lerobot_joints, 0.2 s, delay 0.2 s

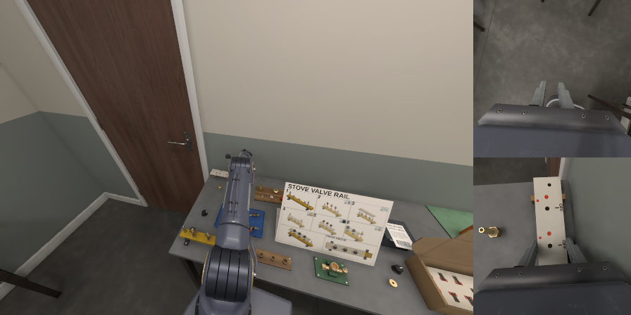R joints 77 62 -5 37 32 57 -99, 287 -807 20, 45 -4 -89, 7 -99 8, 55. L joints 26 23 15 128 -85 25 77, 415 295 133, 35 10 -93, 26 -97 -1, 24. Torso joints 572. Base. Head -71 39. Camera -1 -83 798, 25 -74 -62, -95 -32 0
{"right_j1.pos": 76.6, "right_j2.pos": 62.4, "right_j3.pos": -5.0, "right_j4.pos": 36.6, "right_j5.pos": 31.7, "right_j6.pos": 57.1, "right_j7.pos": -99.4, "right_grip.pos": 50, "left_j1.pos": 26.0, "left_j2.pos": 23.0, "left_j3.pos": 15.3, "left_j4.pos": 127.9, "left_j5.pos": -85.2, "left_j6.pos": 24.7, "left_j7.pos": 76.6, "left_grip.pos": 21, "t1.pos": 571.9, "forward.pos": 0.0, "left.pos": 0.0, "turn_left.pos": 0.0, "pan.pos": -71.4, "tilt.pos": 38.6}

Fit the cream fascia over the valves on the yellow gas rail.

{"right_j1.pos": 75.8, "right_j2.pos": 56.7, "right_j3.pos": -4.7, "right_j4.pos": 43.4, "right_j5.pos": 31.3, "right_j6.pos": 56.0, "right_j7.pos": -100.4, "right_grip.pos": 41, "left_j1.pos": 26.1, "left_j2.pos": 22.9, "left_j3.pos": 15.3, "left_j4.pos": 127.9, "left_j5.pos": -85.3, "left_j6.pos": 24.6, "left_j7.pos": 76.6, "left_grip.pos": 21, "t1.pos": 572.0, "forward.pos": -0.2, "left.pos": 0.1, "turn_left.pos": 0.0, "pan.pos": -71.3, "tilt.pos": 38.6}
